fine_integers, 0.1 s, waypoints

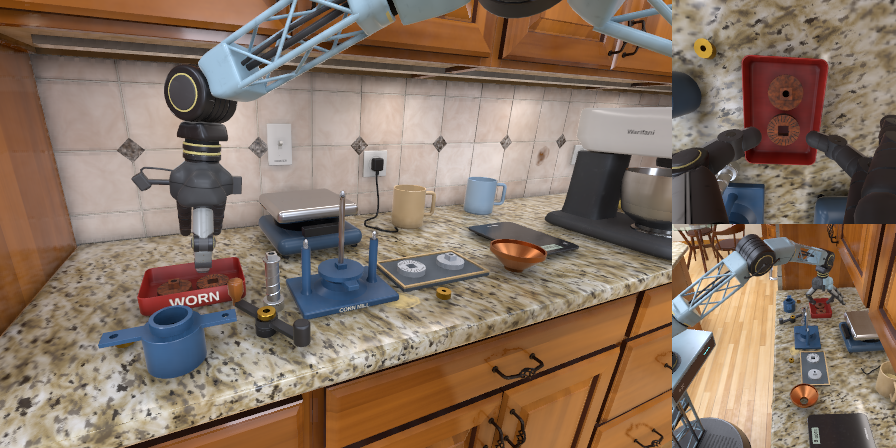R 608 703 983, -2 10 -99, 97 23 1, 57, tips 0 -41 165, 30 124 158, 0 39 167, -30 124 158. Camera 24 553 1234, 94 -15 -31, -16 -99 2
60836,70310,98321,-19051,-23985,-1074,5658,0,-4120,16454,3034,12390,15751,0,3868,16695,-3034,12371,15762

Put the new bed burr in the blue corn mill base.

59715,67823,100054,-19036,-23942,-976,5674,0,-4062,16525,3034,12441,15705,0,3833,16697,-3034,12399,15740
